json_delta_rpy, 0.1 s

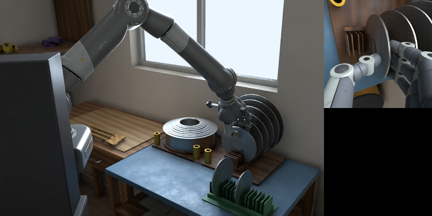R 358 -641 165, 34 -30 -89, 67 -60 45, 9, tips 0 -6 173, 30 26 177, 0 27 176, -30 27 177. Base. Camera -867 -350 721, 94 1 -34, -1 -100 -4

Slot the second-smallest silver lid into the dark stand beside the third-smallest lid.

{"arm": {"grip": 0.11}}
